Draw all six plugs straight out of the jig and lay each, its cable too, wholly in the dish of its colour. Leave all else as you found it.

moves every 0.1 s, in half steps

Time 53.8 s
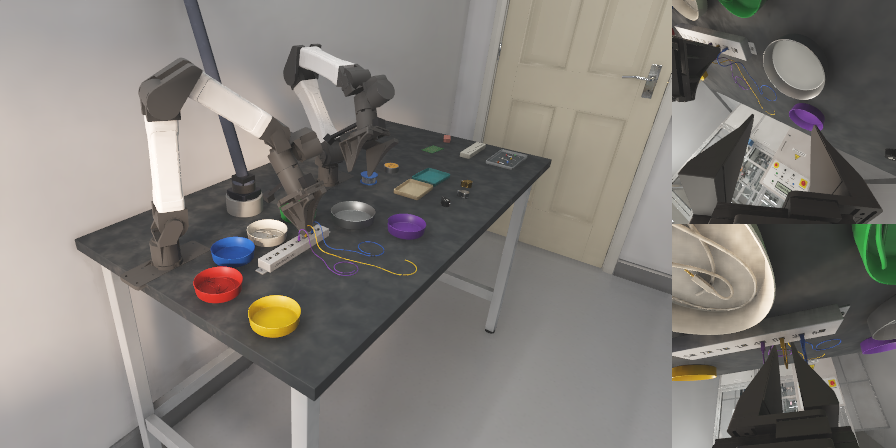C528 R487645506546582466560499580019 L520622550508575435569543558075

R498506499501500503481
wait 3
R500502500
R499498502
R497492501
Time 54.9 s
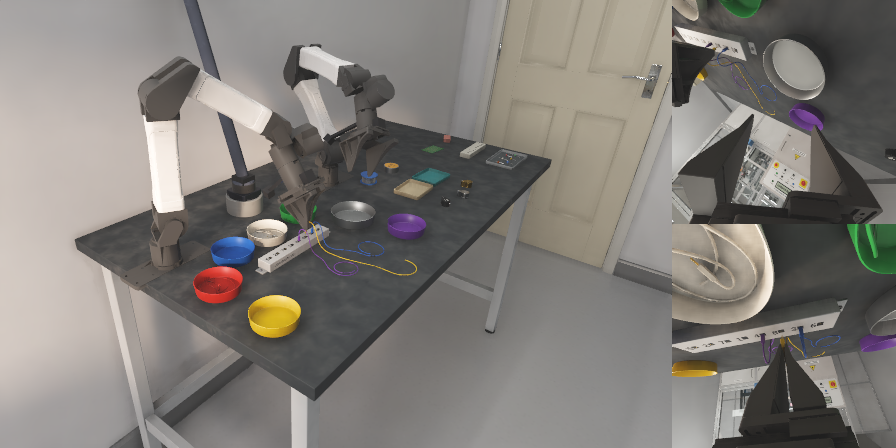C528 R487641506545583467560499580004 L520622550508575435569543558075

R517432490495494494500
R521416488494492491500
R527402485494492488500
R529394483491490484500
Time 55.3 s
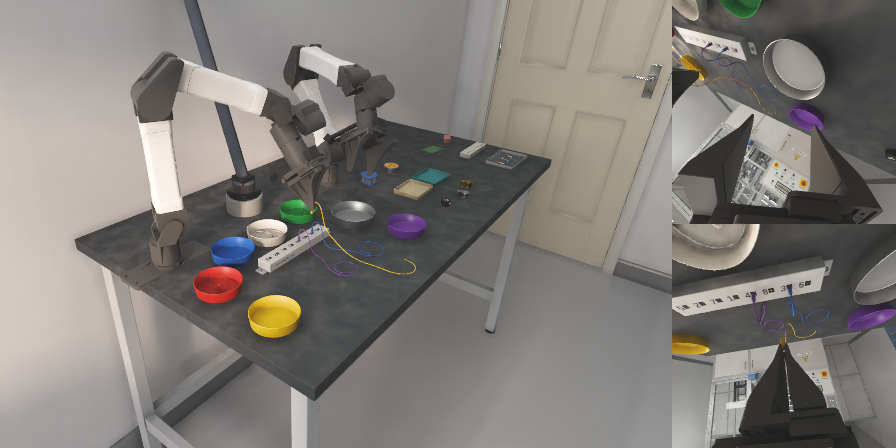C528 R492625504551579466556499583004 L520622550508575435569543558075

R527390482491490484500
R522390481490490486500
R521388480491490484500
R516392480491488484500
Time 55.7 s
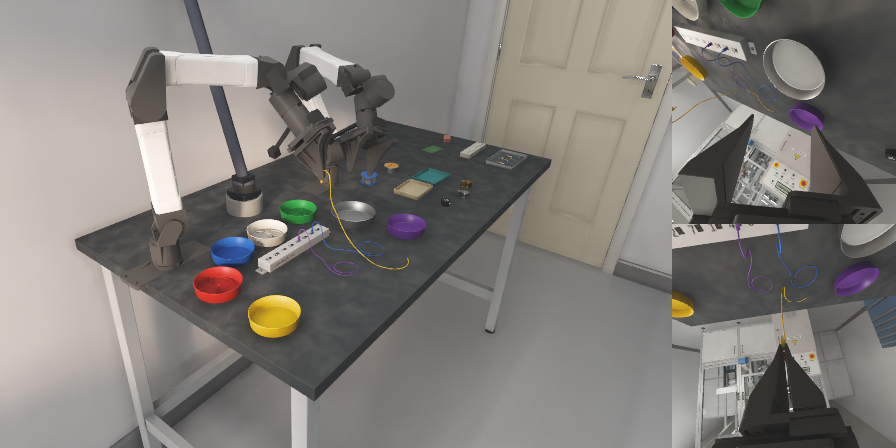C528 R497604501562571466550498587004 L520622550508575435569543558075

R512394479491490484500
R512398479491490484500
R514402483493490485500
R517406483493492485500
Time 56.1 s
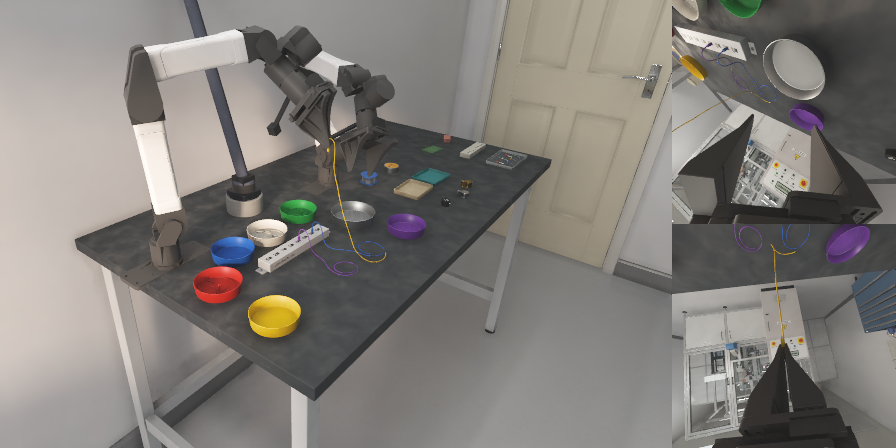C528 R500585497571563468543498590004 L520622550508575435569543558075

R520412482495492487500
R520422482494494488500
R516428484494494491500
R507434493496492492500
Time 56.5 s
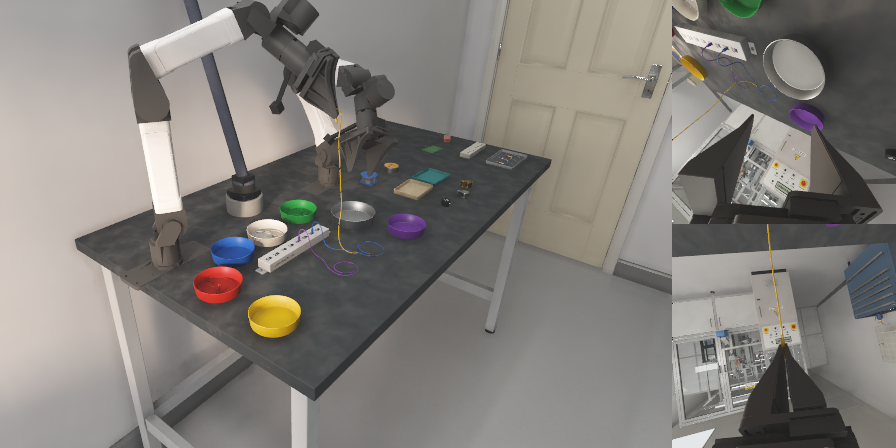C528 R504568494578555469538498592004 L520622550508575435569543558075

R497438498496494492500
R486442500496494492500
R480446491496496492500
R479452481497498493500
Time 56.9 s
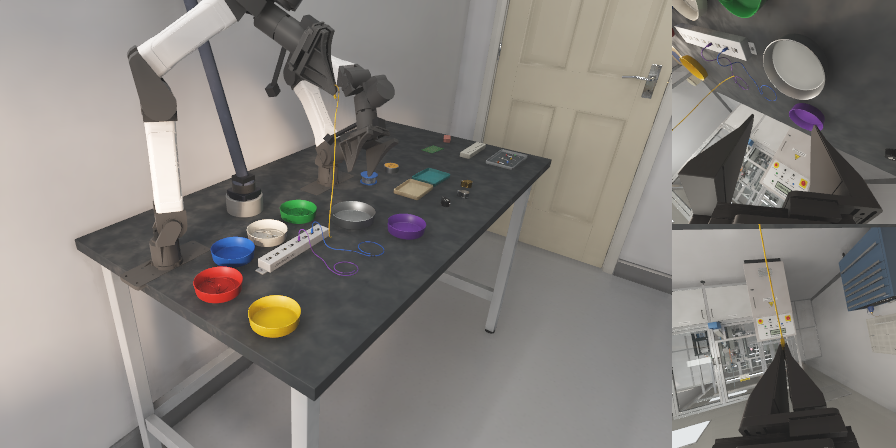C528 R502556493582550472534498594004 L520622550508575435569543558075

R483460471496500495500
R486468461497502498500
R485480448498504499500
R482488439500508500500
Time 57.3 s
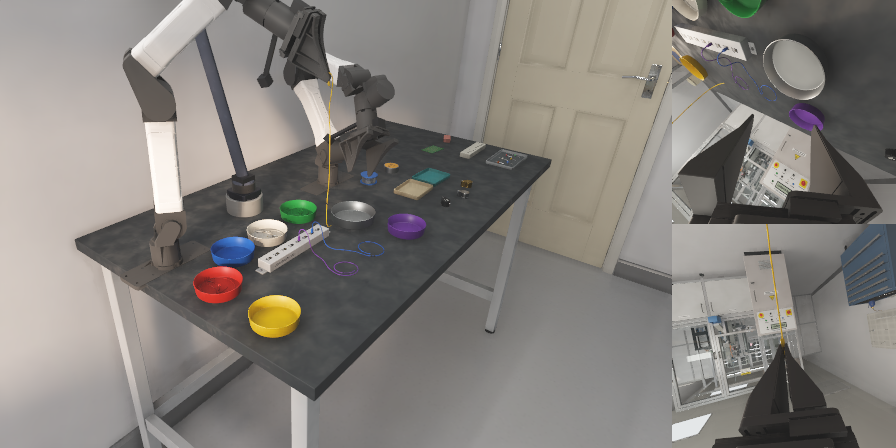C528 R499550486583547470535499594004 L520622550508575435569543558075

R478494434500508500500
R473496426502510501500
R469500415501512503500
R466498411501512503500
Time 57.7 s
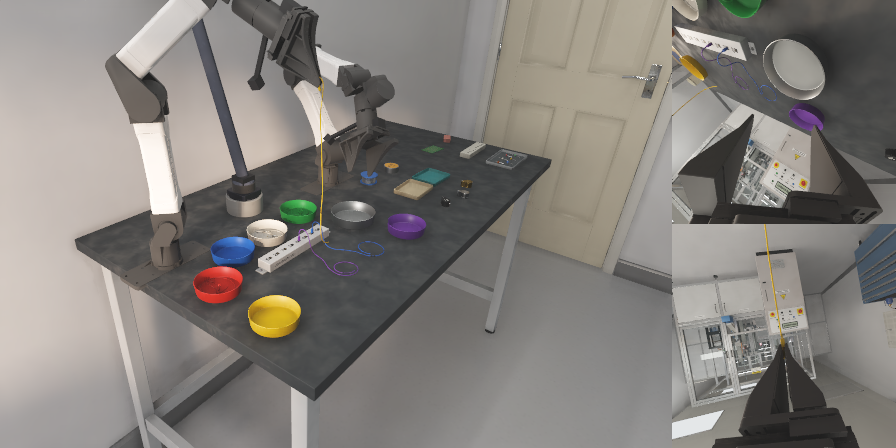C528 R494550471580549464542499591004 L520622550508575435569543558075

R463500409501512503500
R463498409502512501500
R465500410502512501500
R468500412500512500500
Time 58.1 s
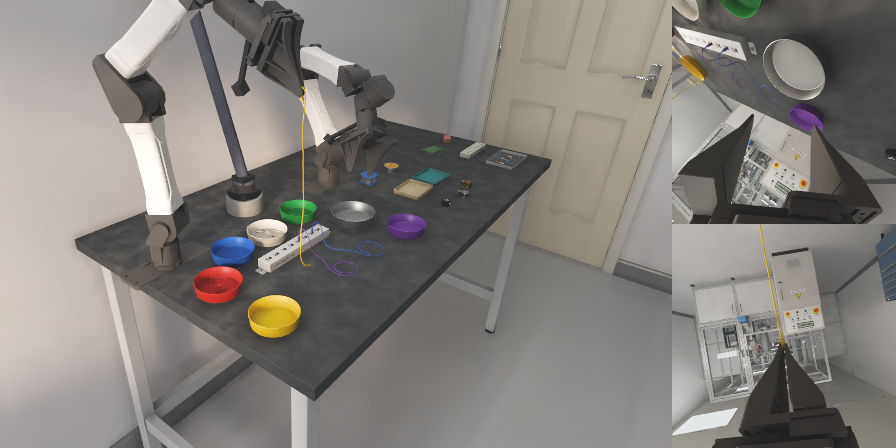C528 R487550453575551457550499587004 L520622550508575435569543558075

R472500420500510500500
R475498427500508500500
R478496434500508500500
R484496443500506500500
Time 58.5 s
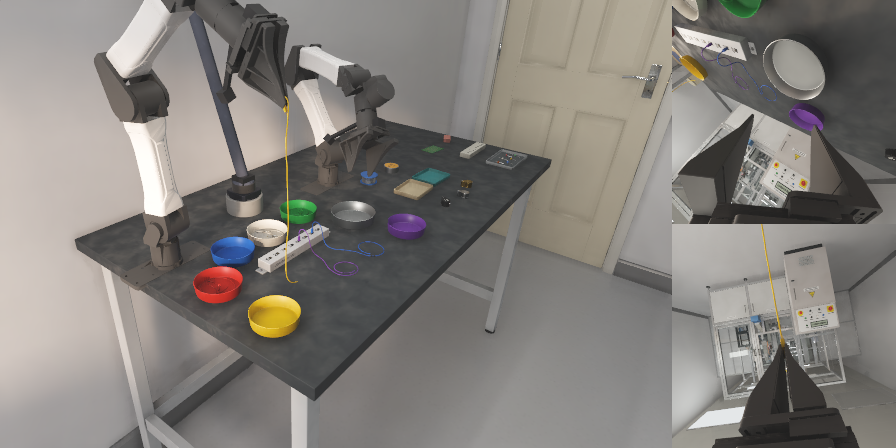C528 R482550438571551452556499583004 L520622550508575435569543558075

R487498452500506500500
R489498463502504501500
R492498473502504501500
R495500482
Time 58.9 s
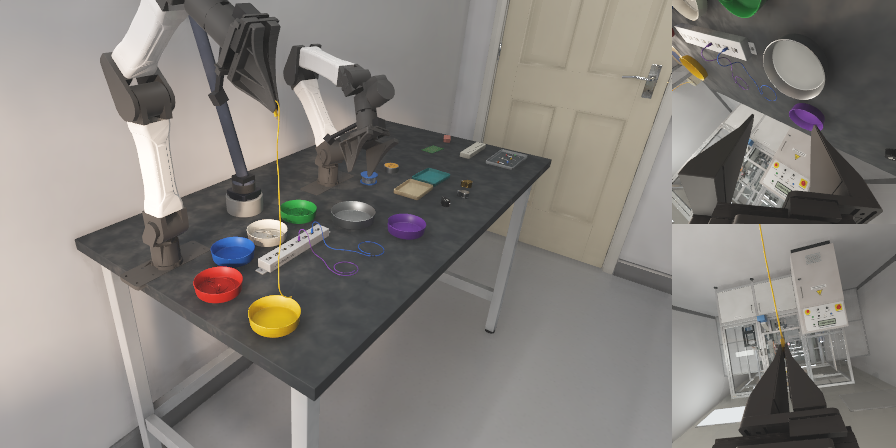C528 R480550430569552450559499581004 L520622550508575435569543558075

hold
hold
hold
hold
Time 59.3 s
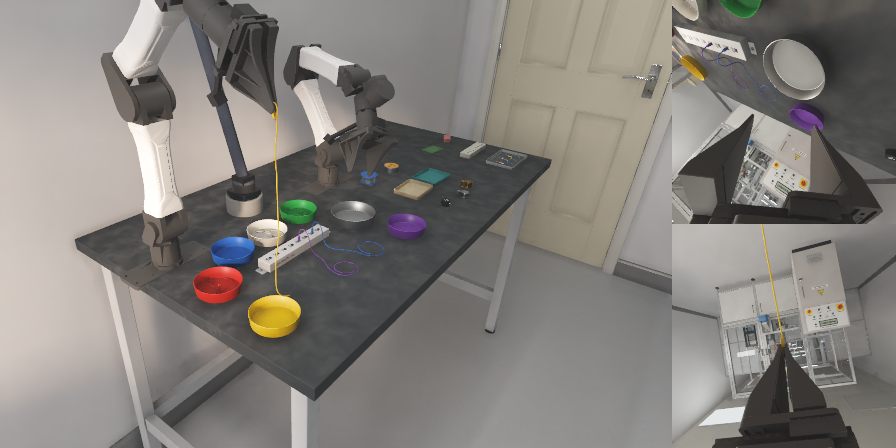C528 R480550430569552450559499581004 L520622550508575435569543558075

hold
hold
hold
hold
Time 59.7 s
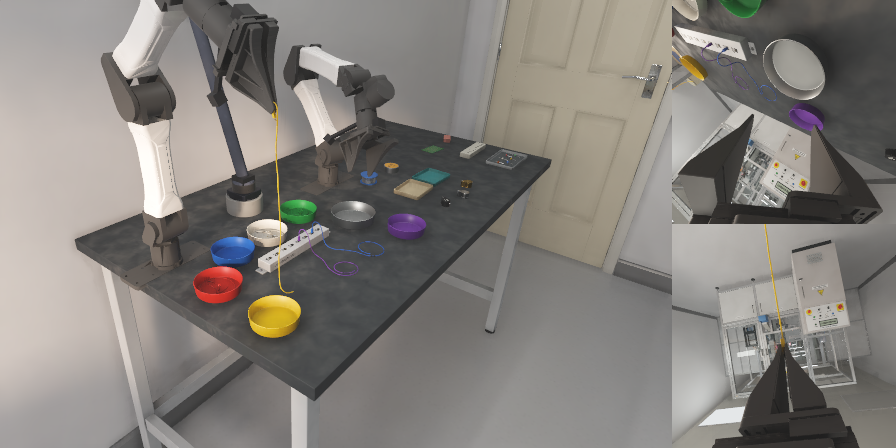C528 R480550430569552450559499581004 L520622550508575435569543558075

hold
hold
hold
hold
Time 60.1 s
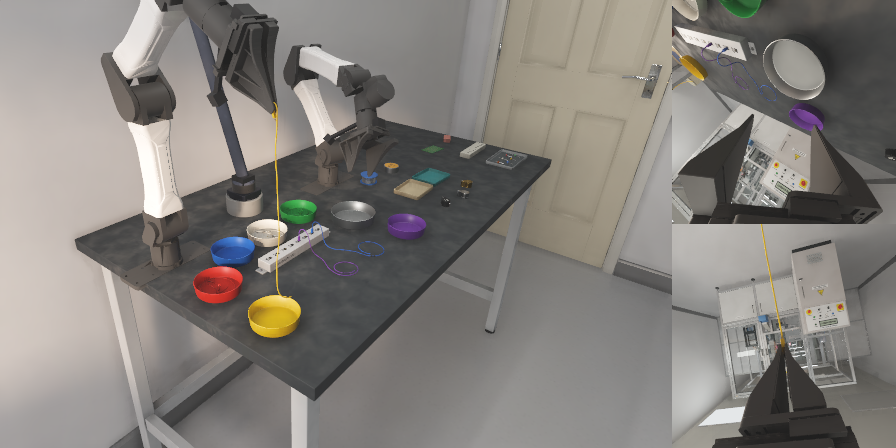C528 R480550430569552450559499581004 L520622550508575435569543558075

hold
hold
hold
hold
